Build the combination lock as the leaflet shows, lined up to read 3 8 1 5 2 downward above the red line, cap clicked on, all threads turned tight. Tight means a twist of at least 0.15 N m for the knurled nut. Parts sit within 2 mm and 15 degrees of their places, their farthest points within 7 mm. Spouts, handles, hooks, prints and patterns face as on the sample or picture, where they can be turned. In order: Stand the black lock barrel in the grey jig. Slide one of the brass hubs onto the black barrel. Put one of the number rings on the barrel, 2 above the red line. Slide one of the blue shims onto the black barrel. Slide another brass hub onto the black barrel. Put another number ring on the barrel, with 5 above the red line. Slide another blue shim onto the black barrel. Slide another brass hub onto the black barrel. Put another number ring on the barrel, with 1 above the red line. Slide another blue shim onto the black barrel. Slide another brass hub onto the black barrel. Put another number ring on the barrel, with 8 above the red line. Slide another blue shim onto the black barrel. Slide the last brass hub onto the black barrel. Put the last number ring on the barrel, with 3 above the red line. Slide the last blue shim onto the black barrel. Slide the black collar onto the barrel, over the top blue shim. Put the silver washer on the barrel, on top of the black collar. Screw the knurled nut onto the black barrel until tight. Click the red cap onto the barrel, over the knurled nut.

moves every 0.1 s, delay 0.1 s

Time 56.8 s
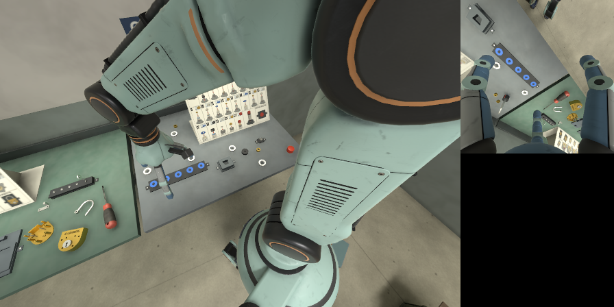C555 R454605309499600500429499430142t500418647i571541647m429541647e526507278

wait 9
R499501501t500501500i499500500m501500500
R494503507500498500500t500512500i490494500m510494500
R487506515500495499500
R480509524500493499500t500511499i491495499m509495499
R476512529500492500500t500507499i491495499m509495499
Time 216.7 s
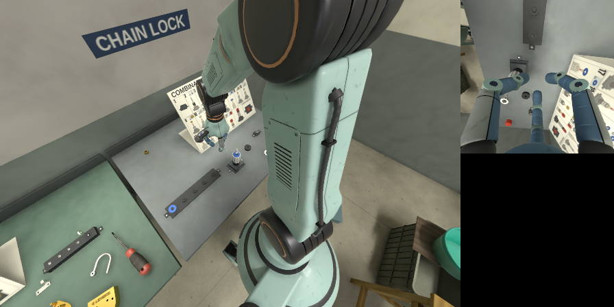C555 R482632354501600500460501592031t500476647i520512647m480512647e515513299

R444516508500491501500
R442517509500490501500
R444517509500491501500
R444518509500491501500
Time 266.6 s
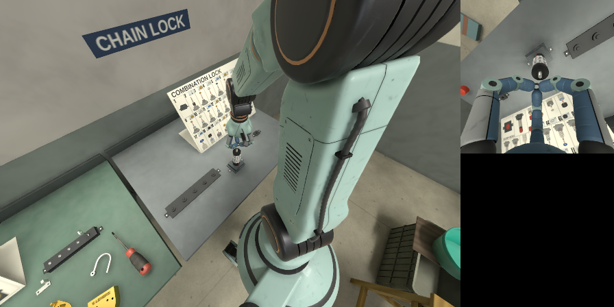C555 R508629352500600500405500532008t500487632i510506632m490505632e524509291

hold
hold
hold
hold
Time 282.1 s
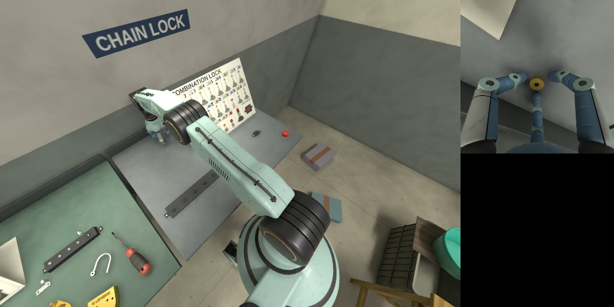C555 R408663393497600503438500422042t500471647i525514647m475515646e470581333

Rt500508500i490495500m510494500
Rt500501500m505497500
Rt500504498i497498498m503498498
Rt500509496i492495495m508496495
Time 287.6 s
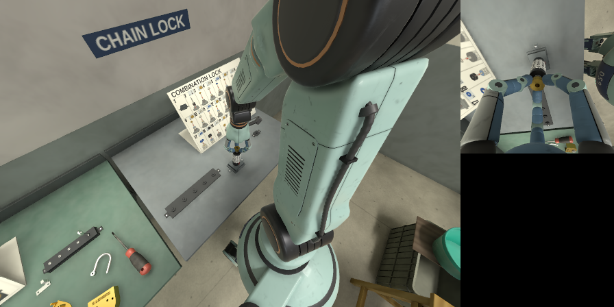C555 R507632350499600505500505400020t500483646i516509646m485509645e524509289

R500501500500513501500
R500501500500526502500
R501501500500540502500i487494494
R501501500500548502500
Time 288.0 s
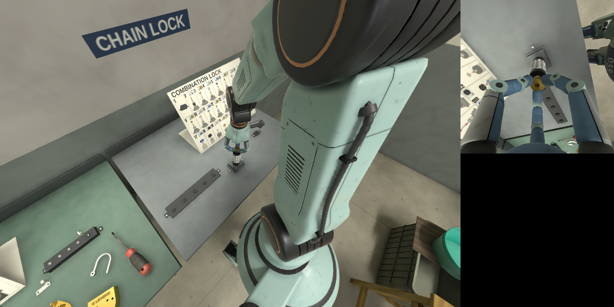C555 R508633350499600506462505407017t500484646i515508645m486508645e524509289

R500501500500550502500
R500500500500550503500
R500500500500552503500i487492493m513492493
R500500499499552503500
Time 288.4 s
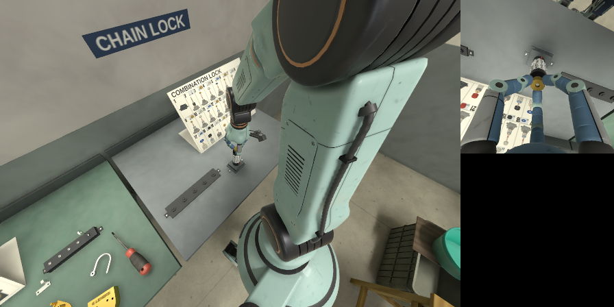C555 R508633350499600506413502450019t500483646i515509646m484509646e524509289

R500501499499552503500
R500501500500551503500
R499501500500551502500
R499501500500550502500
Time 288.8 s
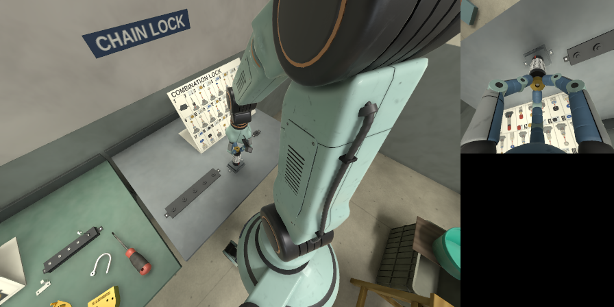C555 R507633350499600506406497535019t500483646i515509646m484509646e524509289

R500501500500551503500
R500501499500552503500
R499500500500551503500
R499500500500550503500
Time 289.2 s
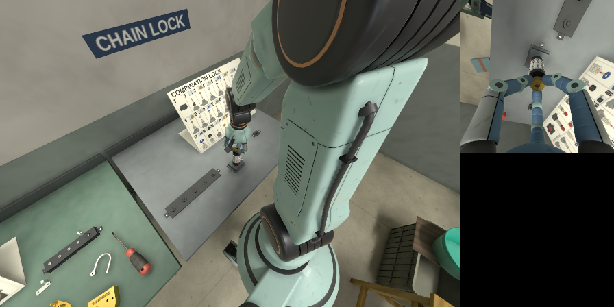C555 R507633350499600506458495590019t500483646i515509646m484509646e524509289

R499501500500551503500
R500501500500552503500
R500501500500552503500
R499501500500552503500
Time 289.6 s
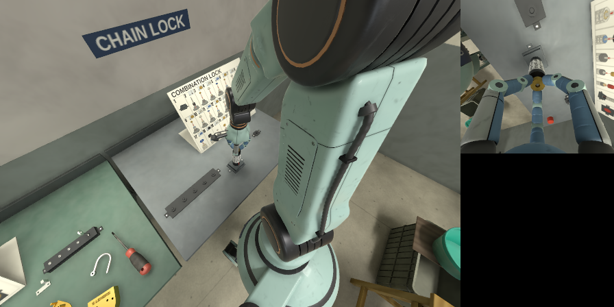C555 R507633350499600506525495597019t500483646i515509646m484509646e524509289

R499501500500550503500
R500501501500551503500
R500501501500551503500i486490492m514492493
R500501501500552503500
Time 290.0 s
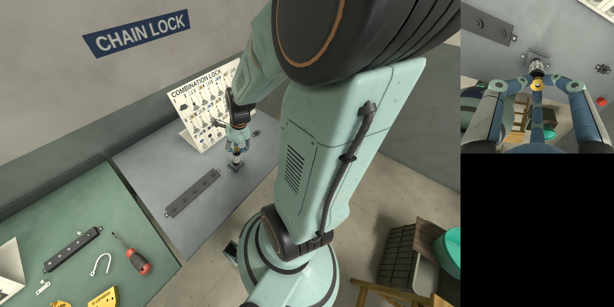C555 R507633350499600506585498552019t500483646i515509646m485509645e524509289

R500500500500551503500
R500501500499551502500
R500501501499551502500
R500500501500551503500
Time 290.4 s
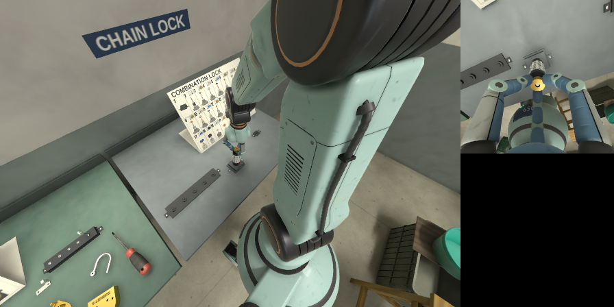C555 R507633350499600505595503468019t500483646i516509646m485509645e524509290

R500501500500551503500
R500501500500546502500
R500501500500539501500
R500501500500526501500
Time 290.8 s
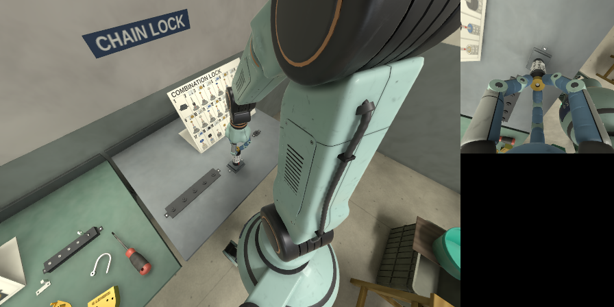C555 R507633350499600505553505415019t500483646i516509646m485509645e524509290

hold
hold
R500500500500500500500
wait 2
R500501500497497499500t500506497i492496496m507496497
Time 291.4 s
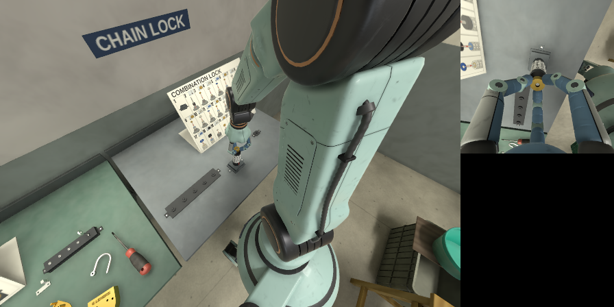C555 R507633350499600505544505410019t500483646i516509646m485509645e524509290

R500501501495494499500t500500499i499500500m501500500
R500501501496486499500t500498500i502501500m498501500
R500501500498475499500t500496500i504502500m497502500
R500501499500461500500
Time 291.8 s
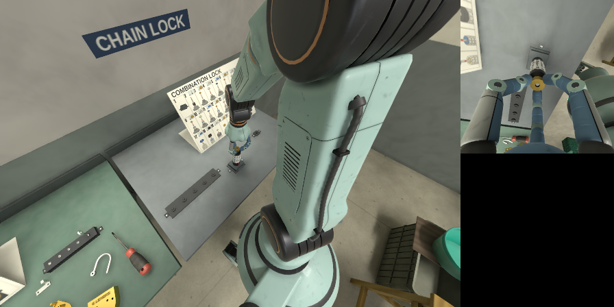C555 R507633350500600500558500418023t500481646i517510646m483510646e523509292

R500500500500451500500
R500500500500447500500t500498500
R500500500499445500500m499501500
R500500499499444500500m499501501
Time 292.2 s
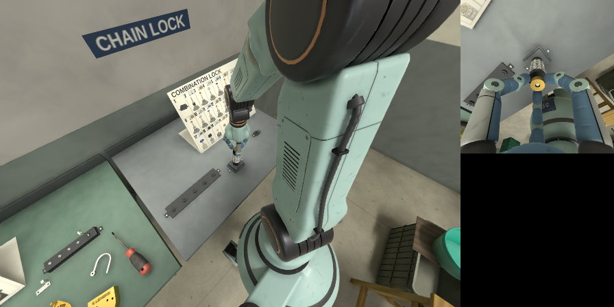C555 R507633350500600501595500468028t500478646i520511646m482511646e523509292

R500501499500445500500m499501501
R500501500500445500500
R500500500499446500500m499500500
R500500500499445500500
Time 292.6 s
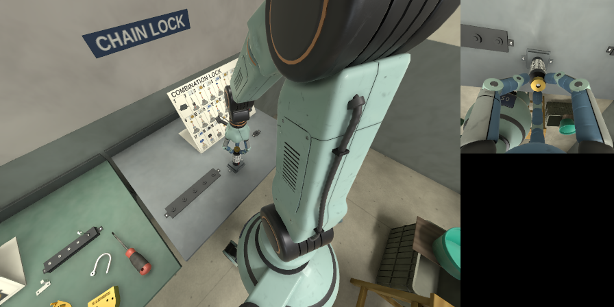C555 R507634350500600501582499557030t500477646i520511646m480512647e523509292

R500500500499445500500
R500500500499445500500
R500500500500446501500
R500500500500446501500
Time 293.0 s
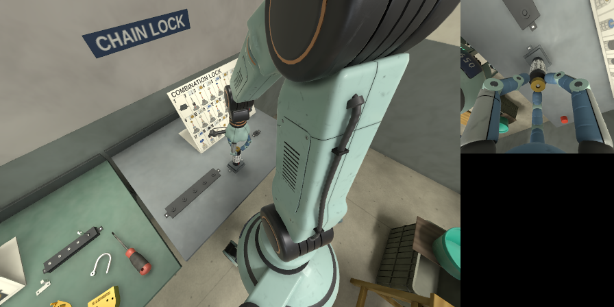C555 R507633350501600500523500597030t500477646i520511646m480512646e523509292

R501500500499445500500
R500500500499445499500
R500500501500446500500
R500500500500447500500
